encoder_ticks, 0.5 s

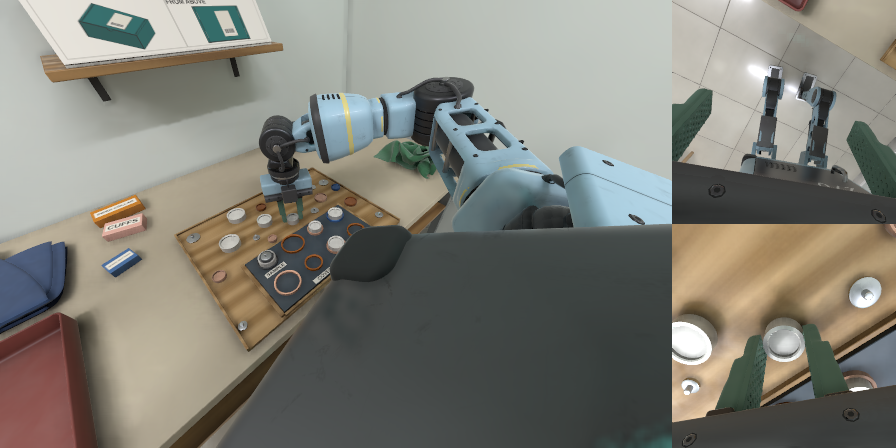R joints 133 66 -108 103 -87 80 -102, 499 -385 31, 0 1 -100, -66 -75 -1, 31. L joints 156 34 -79 115 130 -104 88, 345 122 320, 0 0 -100, 0 -100 0, 110. Torso joints 335. Base. Head -60 45. Camera 179 -70 437, 36 -61 -71, -86 -51 0
3558,2798,815,3224,1055,2961,888,31,3828,2439,1154,3353,3526,868,3054,110,335,0,0,2048,1371,2563

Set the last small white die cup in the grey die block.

3598,2814,846,3266,1079,3021,914,27,3828,2439,1155,3354,3526,868,3054,110,335,0,0,2048,1371,2562
